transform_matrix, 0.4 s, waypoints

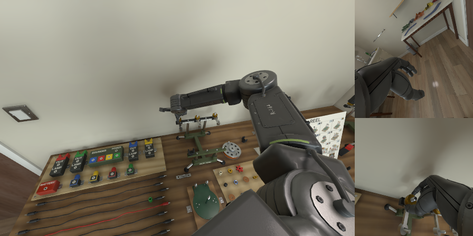R 594 -325 1023, 0 -1 -100, 77 -64 0, 16, tips 13 20 105, 13 59 105, 6 37 53, -9 35 47, -18 35 42. L 469 686 1108, -1 0 -100, 8 -100 0, 44, tips 12 -11 105, 20 -67 105, 6 -68 105, -8 -34 55, -18 -33 50. Base. Head -30 43. Camera 127 -40 1542, 63 -37 -68, -51 -86 0
right matrix: 0.641 0.768 -0.003 0.594 0.768 -0.641 -0.007 -0.325 -0.007 0.003 -1.000 1.023; gripper: 0.016; thumb: 0.013 0.020 0.105; index: 0.013 0.059 0.105; middle: 0.006 0.037 0.053; ring: -0.009 0.035 0.047; little: -0.018 0.035 0.042
left matrix: 0.997 0.080 -0.010 0.469 0.080 -0.997 0.000 0.686 -0.010 -0.001 -1.000 1.108; gripper: 0.044; thumb: 0.012 -0.011 0.105; index: 0.020 -0.067 0.105; middle: 0.006 -0.068 0.105; ring: -0.008 -0.034 0.055; little: -0.018 -0.033 0.050
base: 0.000 0.000 0.000
head: -0.531 0.752

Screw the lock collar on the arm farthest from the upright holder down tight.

right matrix: -0.227 0.974 -0.009 0.592 0.974 0.227 -0.007 -0.325 -0.005 -0.010 -1.000 1.023; gripper: 0.021; thumb: 0.013 0.017 0.105; index: 0.013 0.062 0.105; middle: 0.006 0.036 0.057; ring: -0.009 0.034 0.049; little: -0.018 0.035 0.044
left matrix: 0.997 0.080 -0.009 0.469 0.080 -0.997 0.002 0.685 -0.008 -0.003 -1.000 1.109
